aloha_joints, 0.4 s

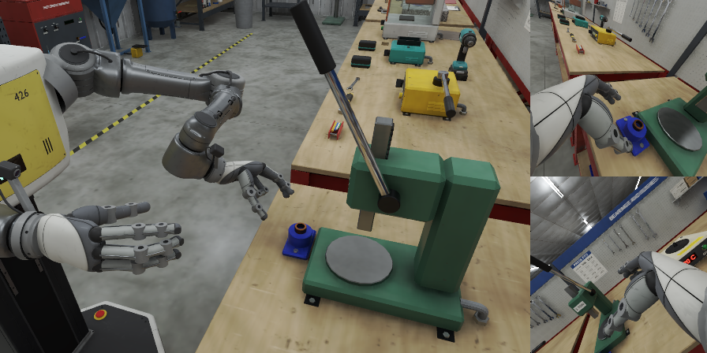R joints 20 41 2 144 -156 65 -73, 551 -155 1184, 61 77 -16, 79 -59 18, 104, tips 9 -10 133, 25 112 135, 7 113 135, -11 113 131. L joints 62 48 -60 121 -161 112 -19, 636 170 999, 75 -21 -63, -24 -97 4, 87, tips 10 0 134, 26 -102 136, 7 -103 135, -11 -43 71. Torso joints 737. Camera 830 -504 1530, -26 79 -55, 95 31 0
[1.076, 0.830, -1.051, 2.115, -2.805, 1.951, -0.334, 0.84, 0.010, 0.000, 0.134, 0.026, -0.102, 0.136, 0.007, -0.103, 0.135, -0.011, -0.043, 0.071, 0.342, 0.713, 0.035, 2.519, -2.716, 1.139, -1.277, 1.00, 0.009, -0.010, 0.133, 0.025, 0.112, 0.135, 0.007, 0.113, 0.135, -0.011, 0.113, 0.131, 0.737]

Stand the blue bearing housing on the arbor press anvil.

[1.123, 0.794, -1.157, 2.046, -2.829, 1.938, -0.276, 0.84, 0.010, 0.001, 0.135, 0.026, -0.102, 0.136, 0.007, -0.103, 0.135, -0.011, -0.043, 0.071, 0.338, 0.713, 0.036, 2.520, -2.716, 1.135, -1.277, 1.00, 0.009, -0.010, 0.133, 0.025, 0.112, 0.135, 0.007, 0.113, 0.135, -0.011, 0.113, 0.131, 0.737]
